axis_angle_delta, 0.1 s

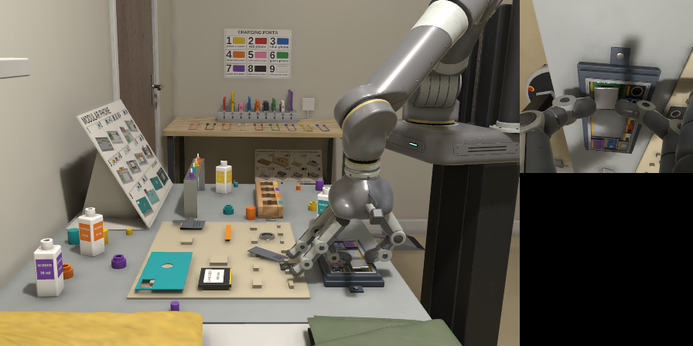R 472 401 33, -8 -13 -99, 97 -25 -5, 22, tips 0 -25 158, 30 117 163, 0 21 160, -30 118 163. Camera 914 1213 407, -29 -93 -23, -96 29 2

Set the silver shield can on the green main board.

position: 0.0 -0.1 -0.3; rotation: 0.18 0.12 -0.98 0.1; gripper: 2.0; thumb: 0.0 0.0 0.0; index: 0.0 0.4 -0.4; middle: 0.0 -0.2 -0.1; ring: 0.0 0.3 -0.3
